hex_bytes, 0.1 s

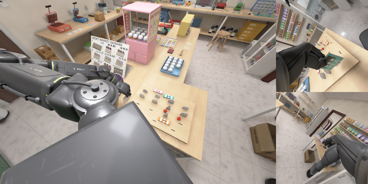R 550 161 -133, 32 92 21, 77 -38 50, 81, tips 13 -10 103, 18 89 104, 3 90 105, -11 90 102, -24 88 86. L -71 492 339, 25 95 18, -85 13 52, 0, tips 12 -32 105, 19 -44 106, 5 -46 106, -8 -35 50, -18 -34 45. Base. Head 57 54. Camera 1474, 0 80 59, 100 0 0

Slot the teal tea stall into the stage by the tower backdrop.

80080080080080080000080080080080080080080080080080080080080080080078390480C7A47D0682FFF800800800800800800800800800800800800800800800800800800800800
